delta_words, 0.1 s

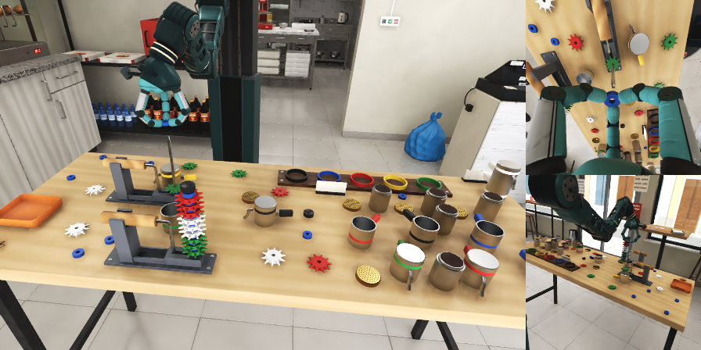R -233 287 719, 0 100 0, 73 0 69, 18, tips 0 -19 135, 15 9 136, -14 8 136. Base. Camera 521, 1 51 86, 100 -3 0

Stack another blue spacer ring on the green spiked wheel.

R right 1 down 10 away 1 tipaway 0 close 15t500504498i494496496m506497497
